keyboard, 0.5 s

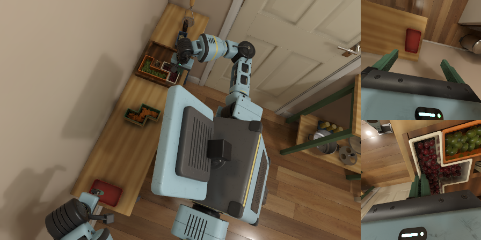R 117 1016 631, 0 100 0, -94 0 34, 4. L -206 789 -64, 0 100 0, -34 0 -94, 110. Base. Camera 1063, 11 94 32, 99 -12 0

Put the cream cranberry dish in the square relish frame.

R> d1 f3 s1 x4
